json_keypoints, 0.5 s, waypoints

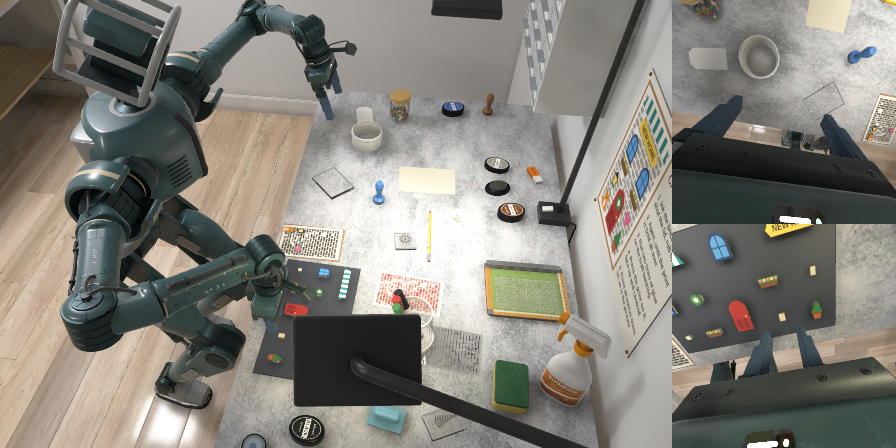R 402 -314 74, 0 0 -100, 0 -100 0, 34. L 414 312 183, 27 0 -96, 0 -100 0, 110. Base. Camera 663 -948 1086, -13 67 -73, 98 18 -2
{"right": {"points": [401.7, -314.4, 194.2, 401.5, -287.1, 74.3, 401.6, -341.1, 74.2]}, "left": {"points": [382.2, 312.0, 298.8, 414.6, 247.0, 183.3, 414.3, 377.0, 183.2]}, "base": [0.0, 0.0, 0.000]}

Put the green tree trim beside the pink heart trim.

{"right": {"points": [412.2, -367.7, 194.2, 410.3, -341.3, 74.1, 412.2, -395.2, 74.4]}, "left": {"points": [383.0, 311.7, 298.7, 415.4, 246.9, 183.1, 415.1, 376.9, 183.2]}, "base": [0.0, -0.1, 0.000]}
